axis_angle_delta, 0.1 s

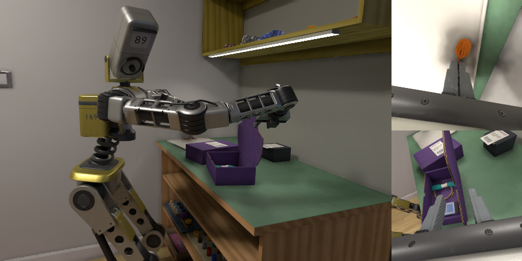R 583 -120 250, -10 84 -53, 99 11 -2, 40. L 308 728 28, -2 5 -100, -32 94 6, 0. Base. Camera 325 -1144 400, 1 99 -17, 100 0 2

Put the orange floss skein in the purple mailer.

right position: -0.1 -0.1 0.0
left position: 0.2 -0.4 4.5; rotation: 0.56 -0.73 0.40 0.1; gripper: 0.1
base: 0.0 0.0 0.0
